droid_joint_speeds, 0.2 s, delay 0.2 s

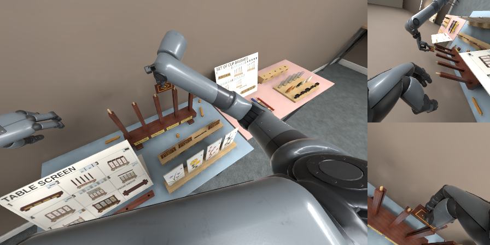R joints 50 29 -40 108 34 -89 41, 605 -11 358, 3 0 -100, 94 35 3, 0, tips 17 38 123, 24 54 125, 6 53 124, -14 43 56. L joints -49 61 50 128 -70 49 107, 398 353 399, 56 10 -82, -49 84 -23, 44, tips 16 -16 123, 26 -77 125, 6 -77 125, -13 -41 67. Torso joints 758. Base. Head -12 55. Camera 121 -14 722, 56 -12 -82, -21 -98 0

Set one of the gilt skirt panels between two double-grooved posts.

[0.00, -0.01, -0.02, -0.03, -0.02, 0.02, 0.00, 1.00, 0.000, 0.000, 0.000, 0.000, 0.000, 0.000, 0.000, 0.000, 0.000, 0.000, 0.000, 0.000, 0.00, 0.00, -0.01, -0.01, 0.00, 0.00, -0.01, 0.53, 0.000, 0.000, 0.000, 0.000, 0.000, 0.000, 0.000, 0.000, 0.000, 0.000, 0.000, 0.000, 0.000, 0.000, 0.000, 0.00, 0.00, 0.00]
